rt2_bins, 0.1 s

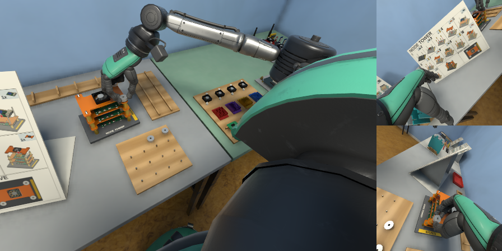R 490 -228 120, 0 1 -100, 42 91 1, 14, tips 15 33 123, 24 61 125, 6 62 125, -10 41 61, -21 40 55. L 383 372 213, 0 0 -100, -88 48 0, 96, tips 15 12 123, 21 -106 124, 4 -106 125, -13 -107 122, -28 -104 102. Base. Head -46 46. Camera 111 -57 483, 39 -50 -78, -71 -70 9

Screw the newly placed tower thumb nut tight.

0 128 128 128 128 128 92 255 128 128 128 128 128 128 128 128 128 128 128 128 128 128 128 128 128 128 128 128 128 0 128 128 128 128 128 128 128 128 128 128 128 128 128 128 128 128 128 128 128 128
